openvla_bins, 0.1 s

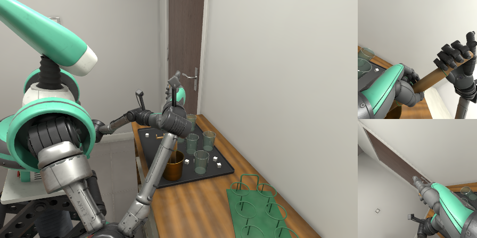R -64 -102 722, -68 -36 64, 73 -33 60, 0, tips 65 95 80, 22 58 87, 4 60 92, -12 55 86, -30 59 86. L -21 33 757, 30 41 -86, -96 13 -27, 26, tips 14 -25 124, 21 -66 125, 4 -67 125, -12 -67 121, -28 -63 109. Base. Camera 1387, 2 -90 -44

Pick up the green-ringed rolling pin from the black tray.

128 127 129 128 128 128 0 128 128 128 128 126 125 128 126 125 128 127 125 128 128 128 128 128 128 128 128 128 29 128 128 128 128 128 128 128 128 128 128 128 128 128 128 128 128 128 128
